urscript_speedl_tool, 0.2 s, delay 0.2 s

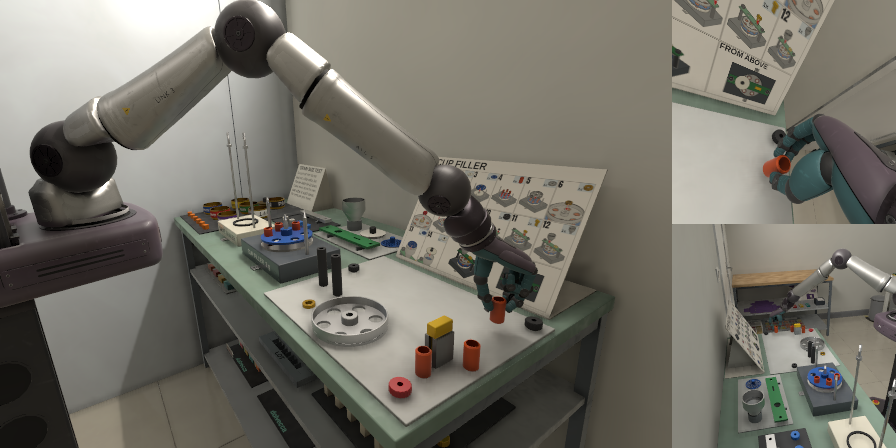R 266 317 568, 0 100 0, 99 0 14, 16, tips 15 29 124, 24 61 125, 6 60 125, -10 41 58, -21 40 53. Base. Camera 382, -1 28 96, 100 5 0

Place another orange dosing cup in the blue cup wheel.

speedl(in_tool([0.150, -0.139, -0.109, 0.00, 0.00, 0.00]), a=5)
rq_move(252)
set_thumb([0.000, 0.000, 0.000])
set_index([0.000, 0.000, 0.000])
set_middle([0.000, 0.000, 0.000])
set_ring([-0.004, 0.005, -0.007])
set_little([0.000, 0.000, 0.000])
set_base([0.000, 0.000, 0.00])
